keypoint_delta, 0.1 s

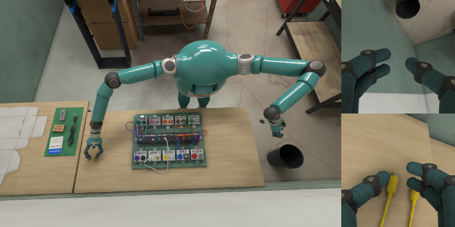R -513 1082 135, -21 58 -79, -89 -44 -9, 21, tips 0 -20 145, 12 19 147, -12 19 147. L 647 933 265, 62 77 -17, 43 -15 89, 18, tips 0 18 145, 12 -17 146, -12 -18 147. Base. Camera 1951, -1 93 38, 100 1 0

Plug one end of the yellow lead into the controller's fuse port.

R500501500504502500496498500t500500500i500500500m500500500 L500500500502499504498501496t500500500i500500500m500500500 B500500500
